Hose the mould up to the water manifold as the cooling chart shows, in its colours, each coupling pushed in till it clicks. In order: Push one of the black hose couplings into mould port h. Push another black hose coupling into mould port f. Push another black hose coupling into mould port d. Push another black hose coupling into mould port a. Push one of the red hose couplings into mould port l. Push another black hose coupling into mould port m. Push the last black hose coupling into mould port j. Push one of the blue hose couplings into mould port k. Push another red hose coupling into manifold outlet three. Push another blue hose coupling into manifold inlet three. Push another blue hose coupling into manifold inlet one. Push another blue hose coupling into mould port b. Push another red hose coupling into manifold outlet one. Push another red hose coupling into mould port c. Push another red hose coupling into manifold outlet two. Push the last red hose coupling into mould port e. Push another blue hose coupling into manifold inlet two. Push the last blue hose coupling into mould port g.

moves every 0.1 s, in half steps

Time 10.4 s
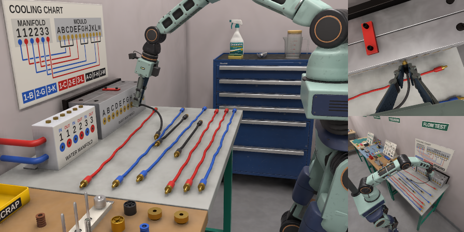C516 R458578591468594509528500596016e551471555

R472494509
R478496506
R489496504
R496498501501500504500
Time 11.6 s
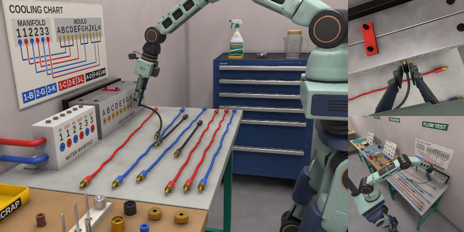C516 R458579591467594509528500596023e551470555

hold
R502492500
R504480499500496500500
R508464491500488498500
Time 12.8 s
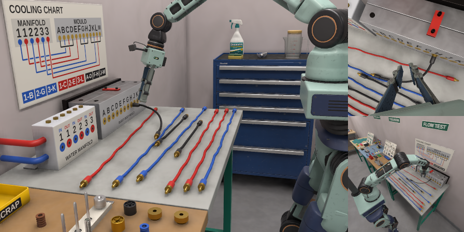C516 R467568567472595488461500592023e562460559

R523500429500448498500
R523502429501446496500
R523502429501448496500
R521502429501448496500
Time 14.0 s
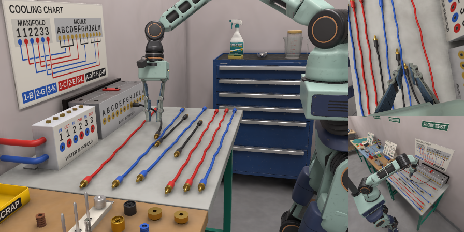C516 R480577528496597475401500517023e557465558

R501506494500496500500
R500500500
hold
hold
hold
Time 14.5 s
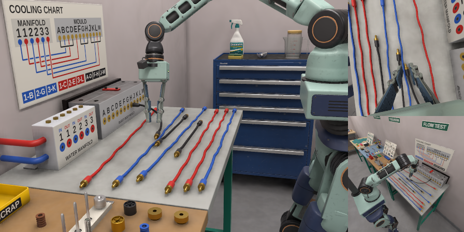C516 R480577528496597475401500516023e557465558

R501508504498500500500
R504516511494500501500
R508524520491500502500
R510530522489500502500
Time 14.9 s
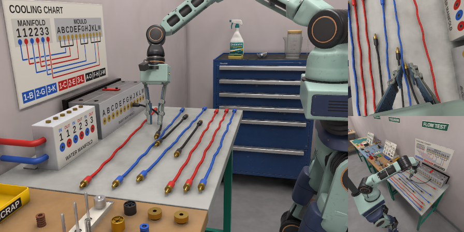C516 R481580530495596472401500516023e558468561

R508534520489500502500
R505534515492500500500
R502528509
R500524502
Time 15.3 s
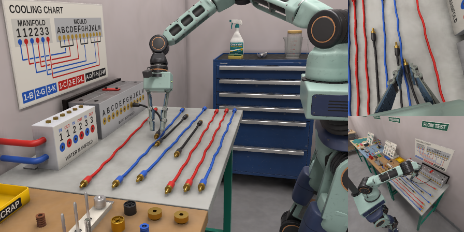C516 R482587533495594466401500516023e559475566

R492514500
R481504502
R477498503
R479500502
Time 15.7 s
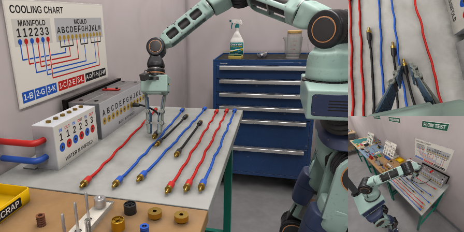C516 R479589534495594466401500515023e557478566

R487506502
R496512501
R500516500
R500514500
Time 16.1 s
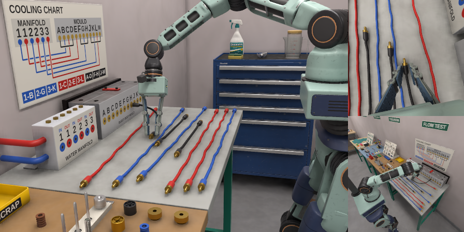C516 R477591534495594466401500516023e555480565

R500508500
hold
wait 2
R500502500500500500490
R500502500500500500490
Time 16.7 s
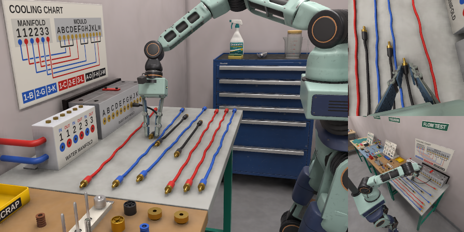C516 R477592534495594466401500516022e555480565

R500502500500500500490
R500500500500500500483
hold
hold
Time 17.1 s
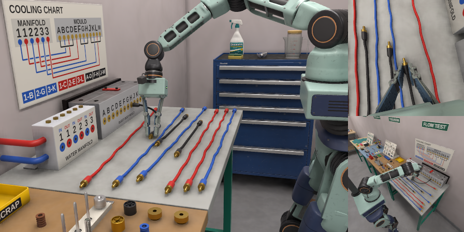C516 R477592534495594466401500516016e555480565

R500498500
R500486500500502500500
R500468500500508500500
R498444502500514500500
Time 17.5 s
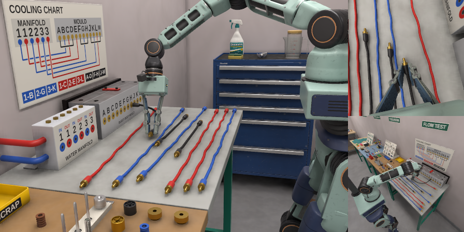C516 R477589534494594467402500518016e556478565

R495428505498522500500
R487424516498534500500
R478430528498544500500
R473452533498550500500
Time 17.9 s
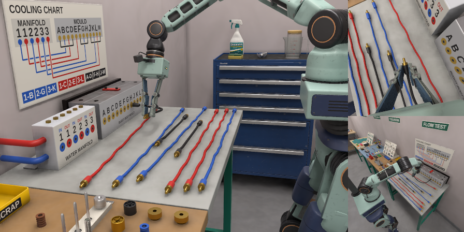C516 R475573537486594468409500542016e562466563

R470472539500554502500
R470488539500554502500
R468494538500552502500
R464500548502554502500e491490484
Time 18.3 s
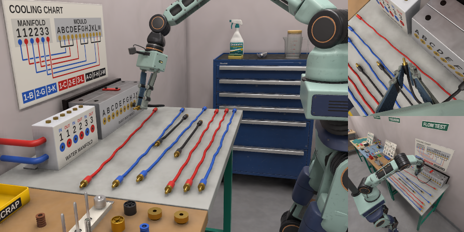C516 R468569545473593476434500575016e563461559

R460500557502554500500
R452500566500552500500
R448500573502554502500
R463502570502554502500
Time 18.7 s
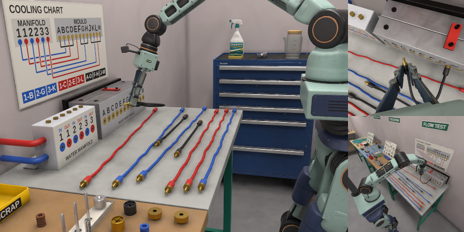C516 R457569560465593488470501595016e557462556

R486502560502554502500
R515504548504552503500
R534512533504548501500
R527524526502542500500
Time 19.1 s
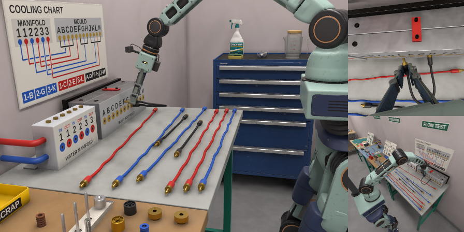C516 R459571570462592504509500600016e556457549

R506538520500534500500
R493542513500522498500
R486532507502512498500
R491514504502506500500
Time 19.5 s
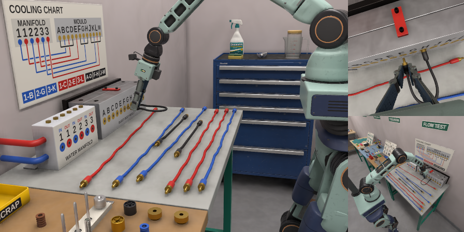C516 R458578574464593511528500596016e550461545

R498506502
hold
hold
R498502500
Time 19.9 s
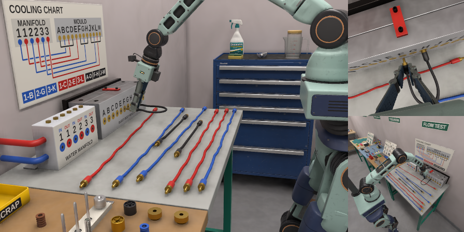C516 R458579574463592511529500596016e549461544

R496504501498500498500
R493504503
R491502502
R489500502
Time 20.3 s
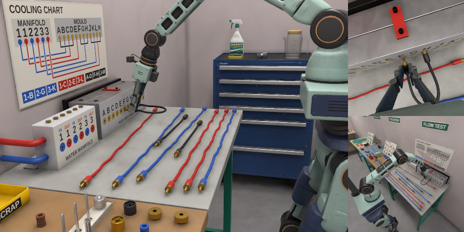C516 R456580574464593510529500596016e548463545

R487498503
R485498505
R480498506
hold
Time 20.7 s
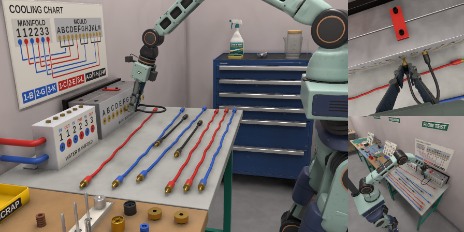C516 R456580574466594510528500596016e547465545

R480500506
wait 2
R487500503
R495500503
R502500500
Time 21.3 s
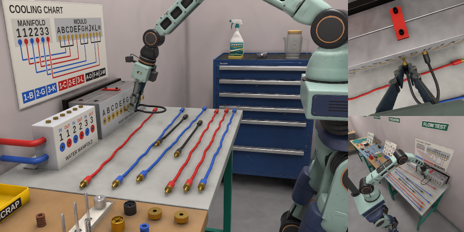C516 R456580574465593510529500596016e548464545

R508498500
R509498498
hold
hold
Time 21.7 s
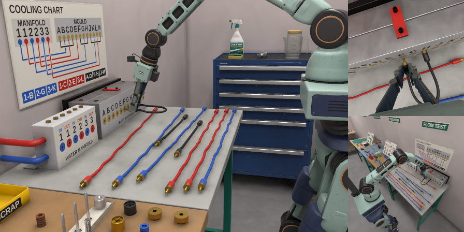C516 R457580574464593511529500596016e549462545

hold
hold
R500496502500498498500
R498494502499496496500
R493496503499498496500
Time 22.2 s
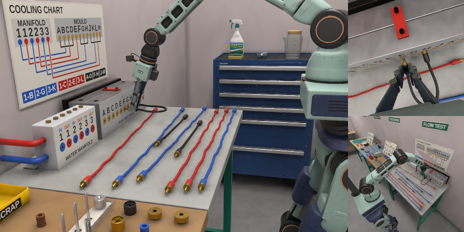C516 R457579574466594509527500596016e549463545

R489500504
R489500504
R489500504
R491502502
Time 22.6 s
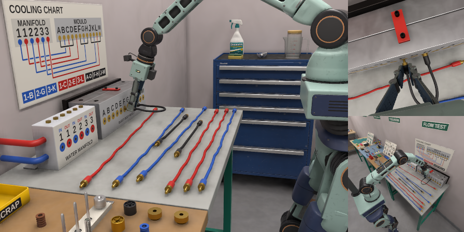C516 R455579575467594509527500596016e547465545

R493502503
hold
hold
R487500505
R476496507502500502500
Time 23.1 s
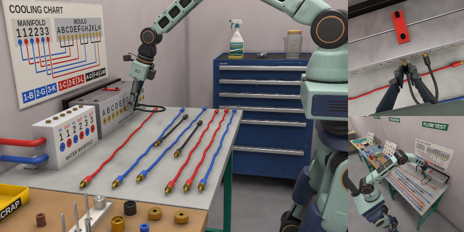C516 R455579575467594509527500596016e547465545

R472496509
R472494509
R472494509
R474496509
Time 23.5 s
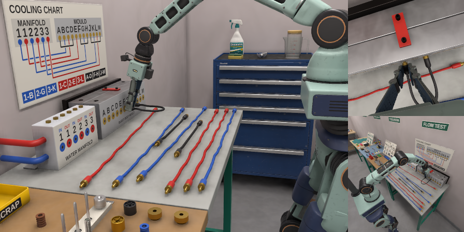C516 R453578575469595509527500596016e546468545

R482498507
R489500504
R493500503501500504500
R498502502
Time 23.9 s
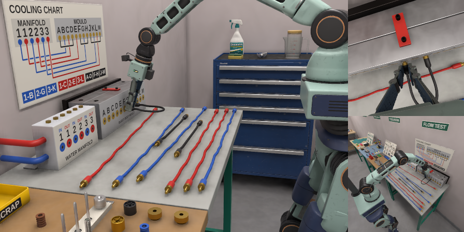C516 R453579575467594509527500596016e546466545

hold
hold
R493500503502500502500
R487498503501500504500
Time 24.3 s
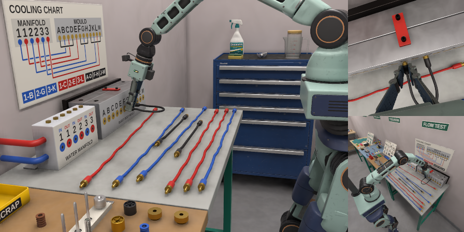C516 R453579575466594509527500596016e547466545

R480496506501500504500
R472496509
R470496508503500507500
R478496506
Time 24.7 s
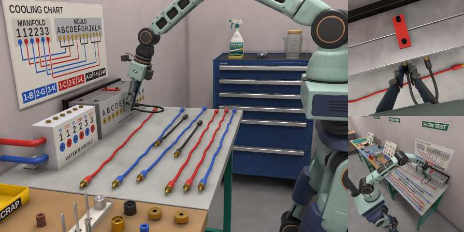C516 R452579575466594509527500596016e546467546

R487496503503500505500
R496498501
R502500500502500502500
R506500499
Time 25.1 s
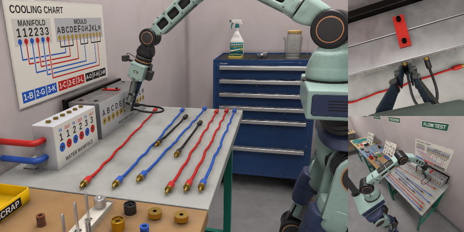C516 R452579575465593510527500596016e546466545

hold
hold
R506500499498500498510
R506500499498500498507
